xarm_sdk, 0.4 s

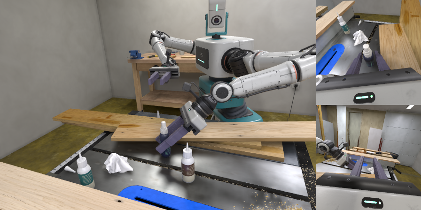R 420 281 213, 38 93 0, 93 -38 0, 36. L 440 468 49, 76 -7 -64, -9 -100 0, 49. Camera 491 1056 424, -8 -93 -37, -99 12 -8
right.set_servo_cartesian([419.7, 280.8, 213.5, 157.3, -89.9, 90.7])
right.set_gripper_position(240)
left.set_servo_cartesian([440.1, 468.0, 48.8, 179.9, -50.0, -5.0])
left.set_gripper_position(322)

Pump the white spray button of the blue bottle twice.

right.set_servo_cartesian([419.5, 280.7, 213.2, 168.3, -89.9, 79.6])
left.set_servo_cartesian([440.1, 467.8, 49.0, 179.9, -50.0, -5.0])
left.set_gripper_position(150)
